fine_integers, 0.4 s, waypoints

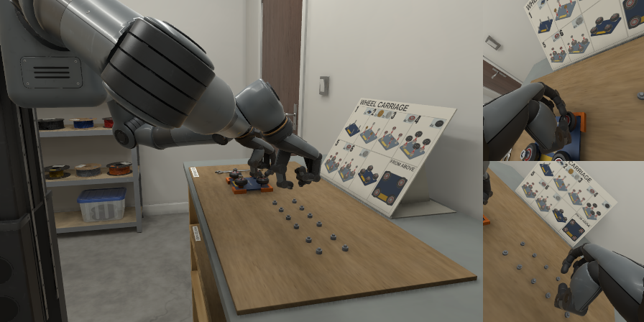R 510 -110 998, 0 0 -100, 98 19 0, 8, tips 17 29 108, 25 64 109, 6 43 75, -13 40 66. L 503 165 948, 0 0 -100, -82 -57 0, 2, tips 17 -32 107, 25 -57 109, 6 -44 71, -13 -40 63. Base. Camera 243 -835 1243, 19 95 -23, 98 -19 0
50998,-11030,99800,-19938,-24250,46,831,1729,2876,10789,2547,6366,10915,560,4347,7462,-1312,4029,6640,50280,16507,94758,-27834,14521,95,160,1728,-3223,10748,2483,-5682,10900,560,-4386,7101,-1317,-4011,6309,0,0,0

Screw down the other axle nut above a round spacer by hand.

50995,-11002,99807,-19941,-24252,50,858,1659,2806,10795,2491,6378,10910,560,4348,7474,-1315,4028,6651,50453,16591,94634,-20409,23799,93,51,1827,-3871,10493,2482,-5027,10549,560,-4388,6696,-1320,-4012,5880,-3,2,3
